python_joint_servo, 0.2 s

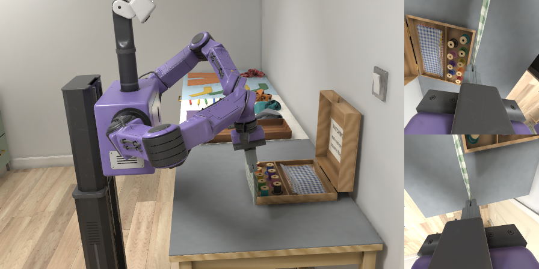R joints 117 65 76 124 -48 -107 0, 436 -232 197, 13 0 -99, 99 3 13, 2. L joints 128 10 68 100 -38 -83 16, 430 -41 197, 13 0 -99, -99 -3 -13, 2. Torso joints 668. Base. Camera 309 -1480 762, -2 94 -34, 100 0 -5
right.servo_j([2.037, 1.140, 1.320, 2.162, -0.834, -1.866, -0.007])
right.gripper.move(0.002)
left.servo_j([2.227, 0.170, 1.179, 1.753, -0.670, -1.454, 0.273])
left.gripper.move(0.002)
torso.move(0.668)
base.move(0.000, 0.000, 0.000)

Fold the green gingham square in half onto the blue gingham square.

right.servo_j([1.981, 0.981, 1.363, 2.064, -0.900, -1.805, 0.027])
right.gripper.move(0.003)
left.servo_j([2.221, 0.273, 1.142, 1.770, -0.730, -1.462, 0.202])
left.gripper.move(0.003)
torso.move(0.669)
